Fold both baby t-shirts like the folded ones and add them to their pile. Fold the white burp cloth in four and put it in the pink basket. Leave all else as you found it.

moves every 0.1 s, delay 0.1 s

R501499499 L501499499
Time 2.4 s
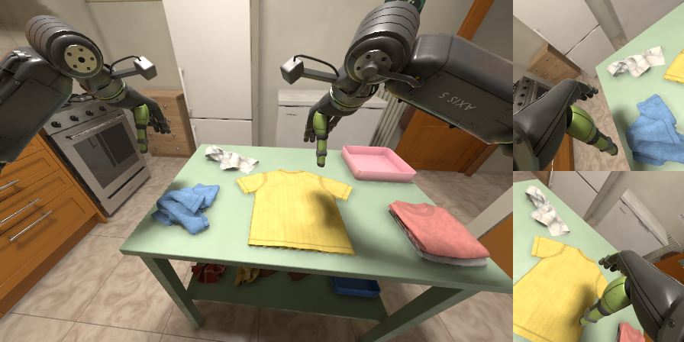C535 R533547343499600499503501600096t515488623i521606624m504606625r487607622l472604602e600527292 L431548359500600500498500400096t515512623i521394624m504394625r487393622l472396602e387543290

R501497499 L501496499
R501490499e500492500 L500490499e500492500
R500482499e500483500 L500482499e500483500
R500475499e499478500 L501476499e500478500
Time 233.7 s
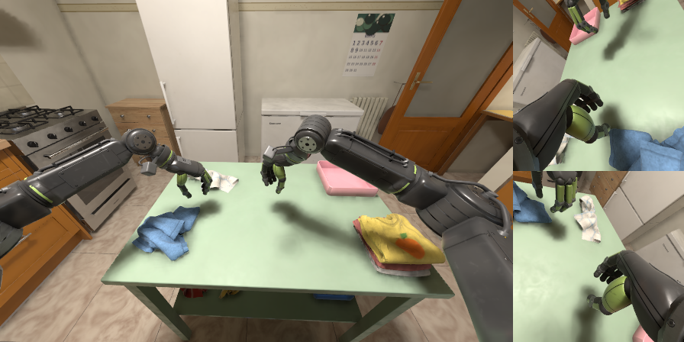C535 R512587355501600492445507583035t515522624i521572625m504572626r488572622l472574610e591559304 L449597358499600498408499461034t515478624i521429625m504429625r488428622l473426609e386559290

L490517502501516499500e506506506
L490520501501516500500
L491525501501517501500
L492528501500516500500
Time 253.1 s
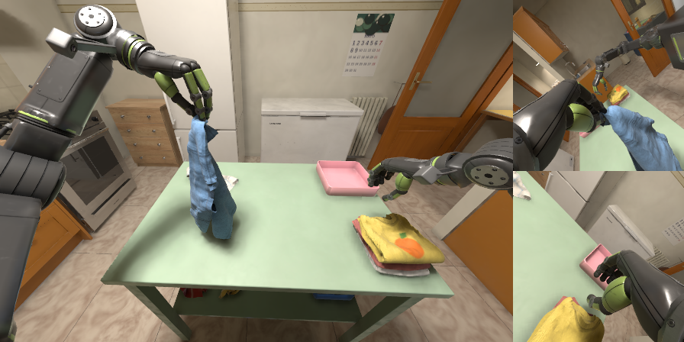C535 R585580342496598517479483596035t515522624i521572625m504572626r488572622l472574610e632558249 L470528343541591491411542520000t514459624i522448626m504449627r488453622l472451609e405541304

L517529499500499502500
L517529499
L518528498501499502500
L518528499501499502500e500513501
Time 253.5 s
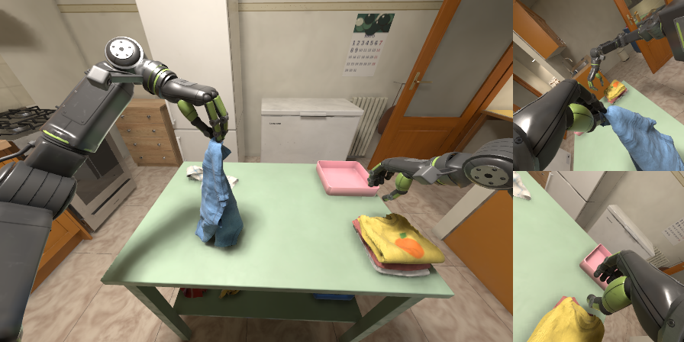C535 R585580342496599517479483596035t515522624i521572625m504572626r488572622l472574610e632558249 L477541342538592491410539519000t514458624i522448626m504449627r488453622l472451609e404548305

L518528499501500502500e501511501
L517528499500500502500e503512502
Re500498501 L518527499500499502500e504512503
L519527499501499502500e505510503
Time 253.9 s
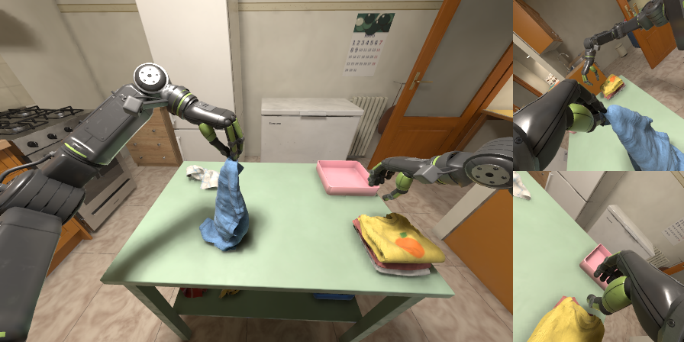C535 R585579342496598517479483596035t515522624i521572625m504572626r488572622l472574610e632558249 L485552343535593492408536519000t514458624i522448626m504449627r488453622l472451609e405553306

L519526499501499502500
L519528499501499502500
L519526498501499502500
L520526499
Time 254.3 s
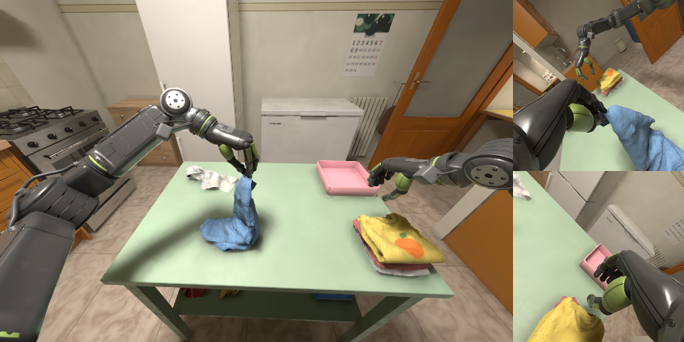C535 R585580342496599517479483596035t515522624i521572625m504572626r488572622l472574610e632558249 L494565343532595494407532518000t514458624i522448626m504449627r488453622l472451609e407558307

L520526499500499502500
L520526499
L520525499501499502500
L521526499501499502500
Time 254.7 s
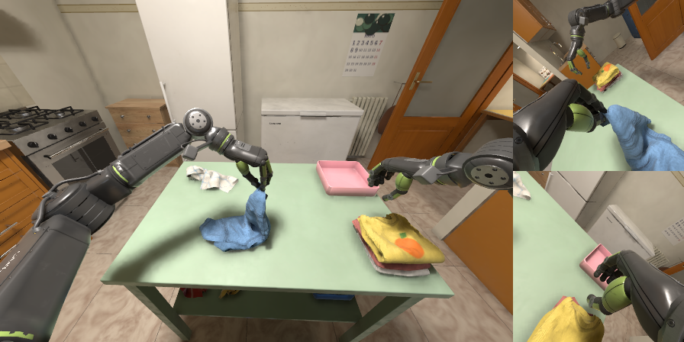C535 R585580342496599517479483596035t515522624i521572625m504572626r488572622l472574610e632558249 L503577343529595494406530517000t514458624i522448626m504449627r488453622l472451609e412563309

L522525499501499502500e514506505
L522525499501500502500
L522523499501499502500
L522524499501499502500
